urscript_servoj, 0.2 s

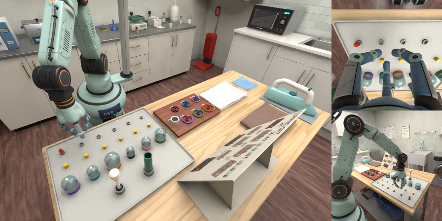R joints 32 7 117 9 48 -98, 325 -205 88, 0 2 -100, 50 87 2, 27, tips 0 -22 147, 19 11 147, -19 11 147. Torso joints 204. Base. Camera 872 -198 588, -60 47 -65, 60 80 4
servoj([0.5657, 0.1282, 2.0377, 0.1538, 0.8426, -1.7103])
rq_move(206)
set_thumb([0.000, -0.022, 0.147])
set_index([0.019, 0.011, 0.147])
set_middle([-0.019, 0.011, 0.147])
set_torso([0.204])
set_base([0.000, 0.000, 0.0000])

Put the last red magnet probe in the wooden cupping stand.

servoj([0.6688, 0.2030, 1.9613, 0.1589, 0.8530, -1.8144])
set_thumb([0.000, -0.022, 0.146])
set_index([0.019, 0.011, 0.146])
set_middle([-0.019, 0.011, 0.146])
